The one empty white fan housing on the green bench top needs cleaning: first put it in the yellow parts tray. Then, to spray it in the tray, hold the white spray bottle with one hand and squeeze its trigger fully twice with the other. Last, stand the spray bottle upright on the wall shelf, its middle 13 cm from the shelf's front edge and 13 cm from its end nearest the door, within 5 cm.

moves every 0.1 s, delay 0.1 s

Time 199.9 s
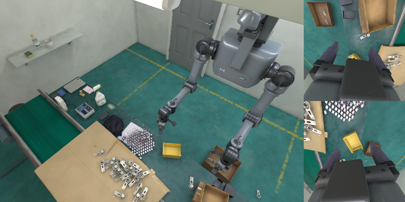C550 R523794424500600500534500594094e580745495 L614792347499600500419499442094e674744415

hold
B501495500
B505484500
B509469500
B512457500
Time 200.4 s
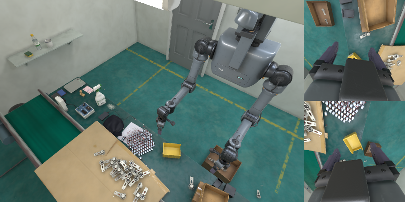C550 R517794427500600500534500594094e573745498 L608792350499600500419499442094e667744418

B514450500
B515448500
B514452501
B511461501
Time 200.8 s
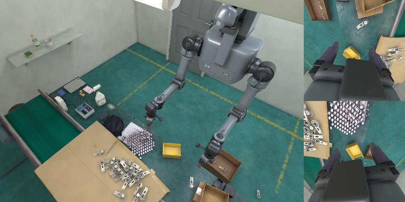C550 R492794437500600500534500594094e552745507 L584792360499600500419499442094e646744427

B508474500
B503489500
hold
hold
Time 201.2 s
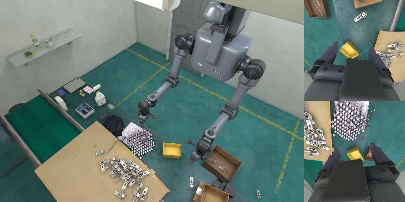C550 R489794439500600500534500594094e545745510 L580792362499600500419499442094e639744430

hold
hold
hold
hold
R496491496500494505500 L501499498498504499493
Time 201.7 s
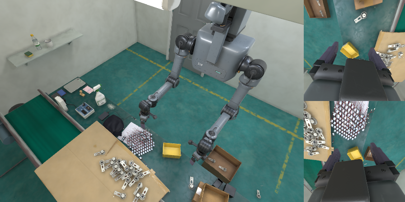C550 R489794439500600500534500594094e545745509 L580792362499600500419499442094e640744430

R493483493500488510500 L501499496496507498485
R492480491500486511500 L501499496496508498500
R492481491500486511500 L502498496496508498483
R491480491500486511500 L502498495496508498500
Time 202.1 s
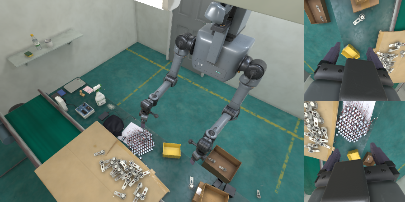C550 R485786435484599498514504599094e539744514 L581791360502600494412499452072e642744428

R492480491500486511500 L502498495496509498493
R492480490500486511500 L501498495496509499500
R492480490500487511500 L501499496496508499494
R492479491500486511500 L501499496496508498500
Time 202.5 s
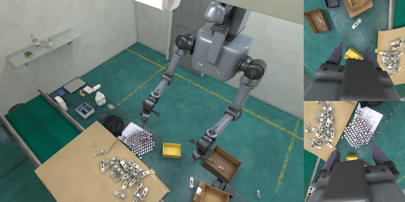C550 R482777431468594494492504600094e531742518 L581791358503599487407498464059e646744427

R493479490499486511500 L501498495496508498495
R493479489498486511500 L501497495496508499500
R492479490497486510500 L502498495495508499495
R493480490497486510500 L501499496495508499500
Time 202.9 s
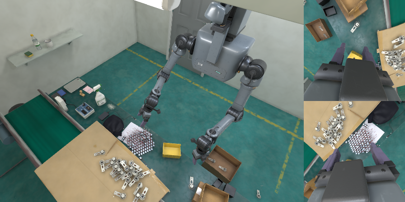C550 R479769427456589485473503596094e524740522 L582790356503598481403498474049e649744425

R494480489496486510500 L501498496496508499496
R493478488495486510500 L501498495496509499500
R494478488494487509500 L501499496496509499497
R494479489493486509500 L501499496495508499500
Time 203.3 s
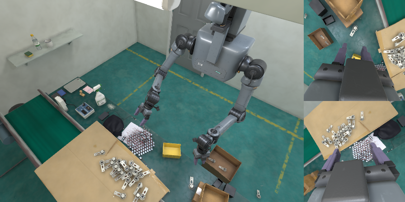C550 R475758422448578467450504587094e519737526 L582789354502596473401499489042e653744423

R495479489493486509500 L500498495495508500500
R495479489493486509500 L501498495496508500500
R494478488493486509500e493495511 L501498495496508500495
R495479488493486509500e493495510 L500498496495508500500
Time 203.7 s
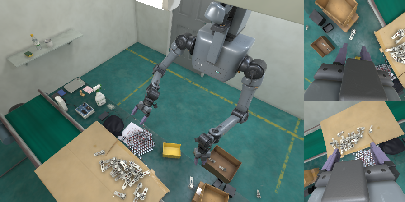C550 R473750417447568449434504575094e516736532 L582788352499595467400499500037e657744422

R495478489493486509500e493495509 L500498496495508500500
R496478489493486508500e493495509 L501498496496508500500
R496480490493487508500e493494508 L501498496496508500500
R498488494496492505500e495496505 L500499497497505500500
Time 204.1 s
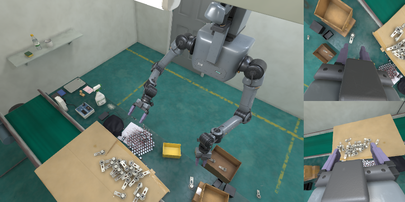C550 R471740412451555432419501559094e513733535 L583787350495592461401500513037e662743421

L500499499499501500497
R499499500 L499499500500500500500
hold
R500500500 L500500500
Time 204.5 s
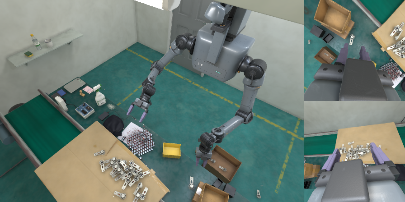C550 R471738411453552429417500555094e512733536 L582787350494591460401500516037e662743420

hold
hold
hold
R500501500 L500502500
R500505500e500505500 L500505500e500505499
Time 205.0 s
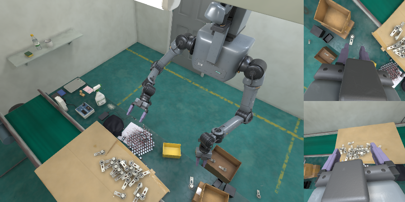C550 R471738411453552429417500555094e512733536 L582787350493591460401500516034e662743421

R500511500e500511500 L500510500e500511500
R500516500e500517500 L501515500e500516500
R500519500e500519501 L500520500e500519500
R500524500e501520502 L500524500e501520500
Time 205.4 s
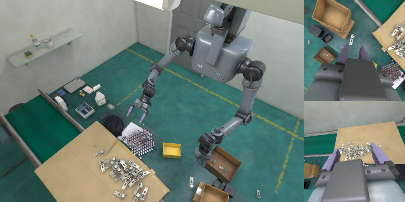C550 R471745411453552429417500555094e512739536 L583794350494591460401500516034e662749420

R500525500e501520502 L500525501e501519499
R500522500e500520501 L501522500e501519499
R500519500e500520501 L500519499e500520500
R500519500e500520501 L499519500e499520501
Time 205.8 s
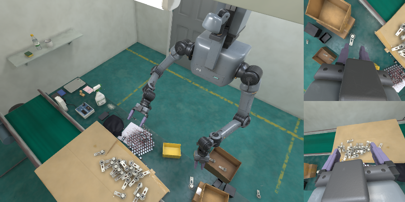C550 R471755411453552429417500555094e513748536 L583804350494591460401500516034e663758420

R500519500e500520500 L500519501e500520501
R500520500e500520500 L500520500e500520500
R500521500e500520501 L500520499e500520499
R500520500e500520500 L500519500e500520500
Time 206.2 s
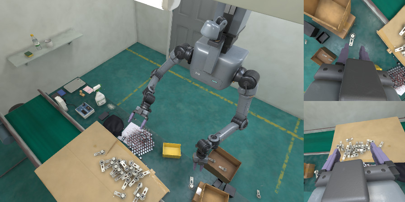C550 R471763411453552429417500555094e512757536 L582812350494591460401500516034e663767420

R500519500e500520500 L501519500e500520500
R500519500e500520500 L500520500e500520500
R500520500e500520500 L500521500e500520500
R500520500e500520500 L500520500e500520500
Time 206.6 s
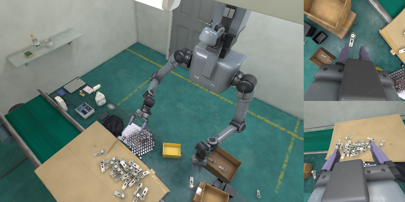C550 R471772411453552429417500555094e512766536 L583821350494591460401500516034e663776420

R500519500e500520500 L500519500e500520500
R500519500e500520500 L500518500e500520500
R500519500e500520500 L500519500e500520500
R500520500e500520500 L500520500e500520500
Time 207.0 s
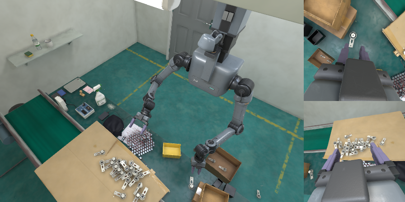C550 R471782411453552429417500555094e512775536 L583831350493591460401500516034e663785420

R500519500e500520500 L500519500e500520501
R500515500e500520499 L500515500e499520501
R500510500e500516498 L500511500e499516501
R500505499e500508499 L500505500e500508500
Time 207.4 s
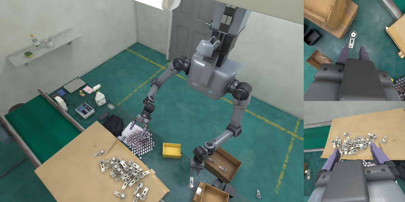C550 R471789411453552429417500555094e512784536 L583838350494591460401500516034e662793420

hold
hold
hold
hold
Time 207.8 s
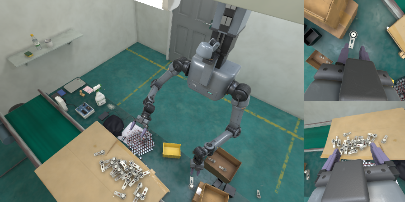C550 R471789411453552429417500555094e512784535 L583838350494591460401500516034e662794420

L499515491
L498529481
R500500500 L498532478
L498531478
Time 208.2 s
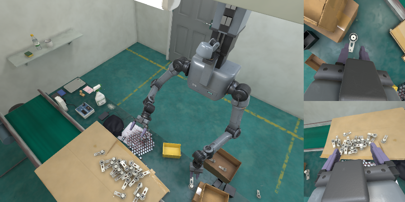C550 R471789411453552429417500555094e512784535 L582848343494591460401500516034e660792417

L498533479
L498530481
L499517488
L500505496
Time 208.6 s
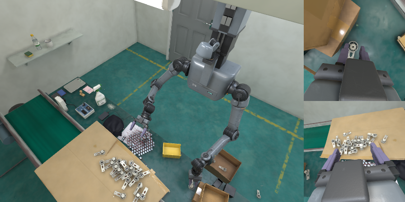C550 R471789411453552429417500555094e512784536 L581859335494591460401500516034e654791412

hold
L500501501
L500502500
L500509499
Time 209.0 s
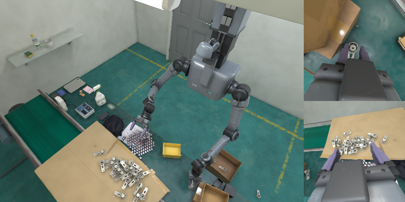C550 R471789411453552429417500555094e512784536 L581860335494591460401500516034e654791412

L499517499
L499520500
L499518500
L500515500
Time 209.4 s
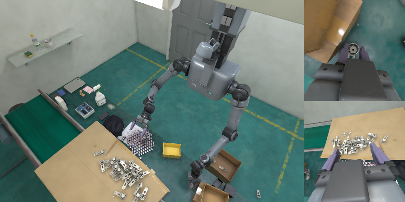C550 R471789411453552429417500555094e512784536 L581869335494591460401500516034e652790411

L500511500
L500505500
L500503500
L500503500500500500466
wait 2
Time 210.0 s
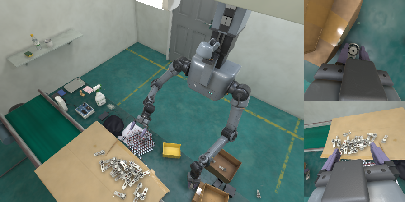C550 R471789411453552429417500555094e512784536 L581870335494591460401500516034e651790411

hold
hold
hold
hold
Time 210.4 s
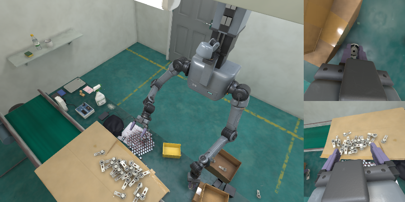C550 R471789411453552429417500555094e512784536 L581870335494591460401500516023e651790411

hold
L501480500
L501457501
L501446500500501500500
L498449504500502500500
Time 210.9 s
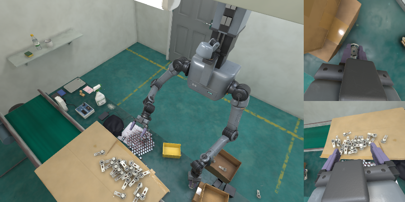C550 R471789411453552429417500555094e512784536 L581855335493591460401500517023e655791413

L490462518500508500500
L482477531500514499500
L478490538500517499500
L477497539500518500500
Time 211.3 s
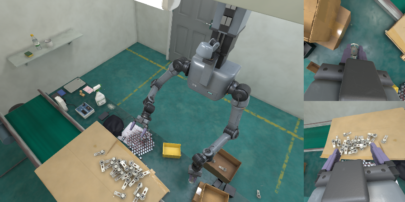C550 R471789411453552429417500555094e512784536 L576844345487591461405500531023e657793418

L477500539500518500500
L477500540500519500500e501503509
L476500540501519501500e500503508
L477500539501518501500e497503509
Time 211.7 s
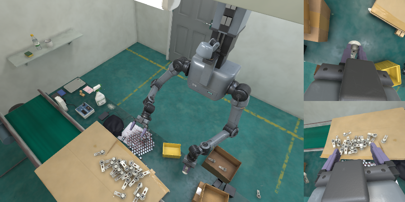C550 R471789411453552429417500555094e512784536 L564843365476591467420500560023e658795422

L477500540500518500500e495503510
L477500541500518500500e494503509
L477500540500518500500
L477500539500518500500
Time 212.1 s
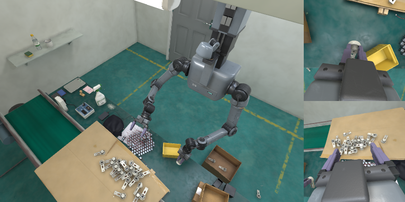C550 R471789411453552429417500555094e512784536 L555843381468591474436500577023e656796426

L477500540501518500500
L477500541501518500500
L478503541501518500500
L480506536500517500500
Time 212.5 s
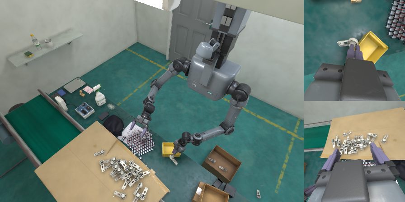C550 R471789411453552429417500555094e512784536 L545843399462591484461500592000e650796429

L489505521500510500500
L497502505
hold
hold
